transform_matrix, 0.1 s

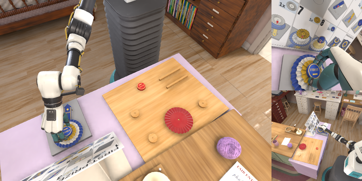R 538 -633 51, 0 -4 -100, 86 -51 2, 38, tips 16 18 124, 24 71 125, 6 71 125, -10 43 56, -22 42 51. Base. Camera 883 -484 693, -49 26 -84, 49 87 -2
matrix: 0.511 0.860 -0.004 0.538 0.859 -0.511 -0.041 -0.633 -0.037 0.018 -0.999 0.051; gripper: 0.038; thumb: 0.016 0.018 0.124; index: 0.024 0.071 0.125; middle: 0.006 0.071 0.125; ring: -0.010 0.043 0.056; little: -0.022 0.042 0.051
base: 0.000 0.000 0.000

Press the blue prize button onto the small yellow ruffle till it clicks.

matrix: 0.511 0.860 -0.005 0.538 0.859 -0.510 -0.040 -0.634 -0.037 0.016 -0.999 0.050; gripper: 0.023; thumb: 0.018 0.051 0.114; index: 0.021 0.053 0.120; middle: 0.006 0.054 0.119
